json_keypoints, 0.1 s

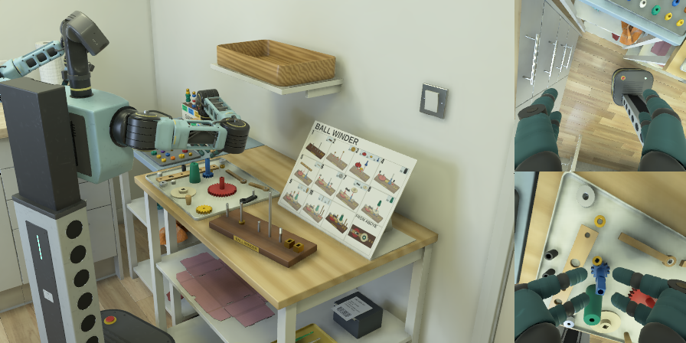R 486 -119 873, 0 0 -100, 9 -100 0, 27, tips 19 -22 109, 19 21 109, -19 21 109, -19 -21 109. L 302 371 1046, 0 0 -100, 0 -100 0, 112, tips 19 66 131, 19 -66 131, -19 -66 131, -19 66 131. Base. Camera -925 -1338 1620, 75 53 -40, 58 -81 0
{"right": {"points": [485.6, -118.4, 992.5, 483.4, -95.6, 872.4, 487.8, -142.3, 872.6], "thumb": [18.6, -21.8, 109.2], "index": [18.6, 21.3, 108.7], "middle": [-18.6, 21.1, 109.2], "ring": [-18.6, -21.1, 109.2]}, "left": {"points": [302.2, 370.9, 1166.1, 302.1, 305.0, 1046.1, 302.1, 436.7, 1046.0], "thumb": [18.6, 66.1, 131.0], "index": [18.6, -66.1, 131.1], "middle": [-18.6, -66.1, 131.1], "ring": [-18.6, 66.1, 131.0]}, "base": [0.0, 0.0, 0.000]}

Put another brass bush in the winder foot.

{"right": {"points": [484.3, -119.3, 986.1, 483.0, -95.8, 866.1, 487.0, -142.9, 866.1], "thumb": [18.6, -21.9, 109.2], "index": [18.6, 21.2, 108.8], "middle": [-18.6, 21.1, 108.4], "ring": [-18.6, -21.1, 108.5]}, "left": {"points": [302.2, 370.9, 1166.0, 302.2, 305.1, 1046.0, 302.2, 436.8, 1046.0]}, "base": [-0.2, -0.1, 0.000]}
